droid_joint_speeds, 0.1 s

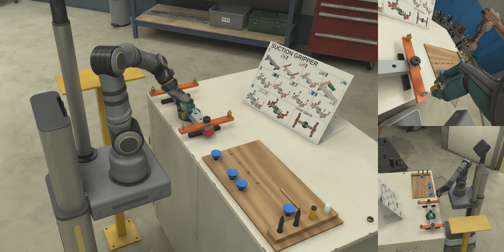R joints 8 -10 52 129 -31 67 114, 326 127 1035, 1 0 -100, 55 -84 0, 11, tips 13 27 105, 20 51 107, 5 51 105. Torso joints 576. Base. Camera -215 -1050 1885, 35 74 -57, 90 -43 1

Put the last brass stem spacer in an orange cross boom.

[0.00, 0.00, 0.00, 0.00, 0.00, 0.00, 0.00, 1.00, 0.000, 0.000, 0.000, 0.000, 0.000, 0.000, 0.000, 0.000, 0.000, 0.000, 0.000, 0.000, 0.00]
